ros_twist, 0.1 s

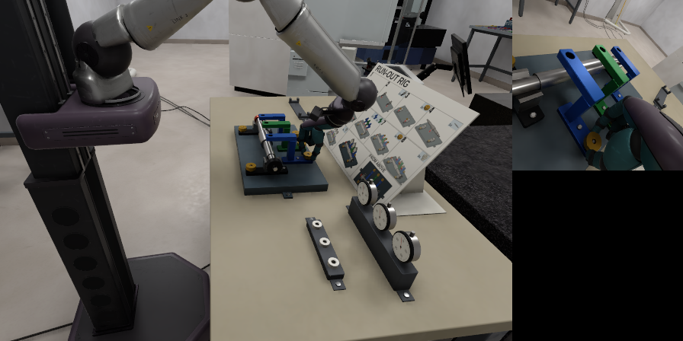R 566 -52 912, -1 0 -100, -34 94 0, 11, tips 12 29 125, 18 64 125, 7 44 76, -9 40 68, -21 39 61. Base. Camera 240 -740 1331, 20 81 -55, 98 -22 4

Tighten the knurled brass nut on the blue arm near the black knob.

twist: {linear: {x: 0.000, y: 0.000, z: 0.000}, angular: {x: 0.00, y: 0.00, z: 0.00}}
gripper: {position: 0.000}
thumb: {thumb_x: -0.023, thumb_y: -0.105, thumb_z: 0.035}
index: {index_x: -0.022, index_y: 0.097, index_z: 0.038}
middle: {middle_x: 0.000, middle_y: 0.000, middle_z: 0.000}
ring: {ring_x: 0.000, ring_y: 0.000, ring_z: 0.000}
little: {little_x: 0.000, little_y: 0.000, little_z: 0.000}
cmd_vel: {linear: {x: 0.000, y: 0.000}, angular: {z: 0.00}}
